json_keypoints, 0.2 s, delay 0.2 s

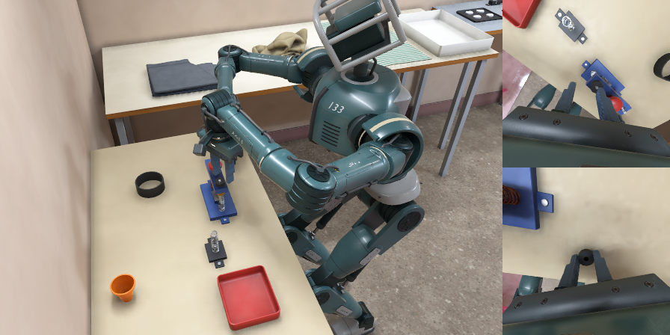R 379 -141 823, -1 0 -100, 39 -92 0, 27. L 448 97 969, -1 1 -100, 50 -87 -1, 39. Base. Camera 613 945 1691, -21 -74 -63, -96 28 -1
{"right": {"points": [379.7, -140.7, 942.7, 369.6, -119.5, 822.7, 387.7, -162.7, 822.7]}, "left": {"points": [448.7, 96.0, 1088.5, 462.5, 71.4, 968.3, 433.1, 122.2, 968.8]}, "base": [0.0, 0.0, 0.000]}

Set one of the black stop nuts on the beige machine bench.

{"right": {"points": [379.6, -140.7, 936.7, 371.5, -124.0, 816.7, 385.8, -158.3, 816.7]}, "left": {"points": [454.9, 71.0, 1088.9, 469.2, 46.0, 968.8, 439.8, 96.9, 969.0]}, "base": [0.1, 0.0, 0.000]}
